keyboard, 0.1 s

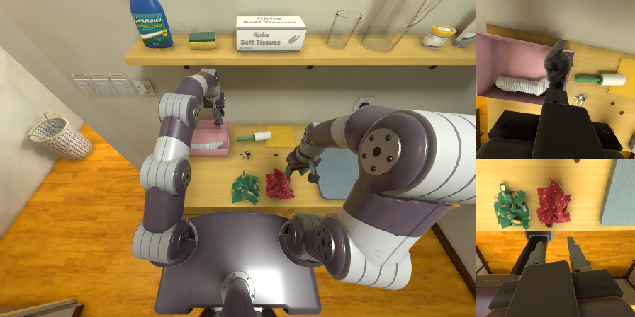R 221 554 288, 0 100 0, 98 0 18, 46. L -112 564 646, 0 97 26, 100 0 0, 2. Base. Head 0 57. Camera 1677, 0 84 54, 100 0 0

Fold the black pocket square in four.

L> f8 w3 z2
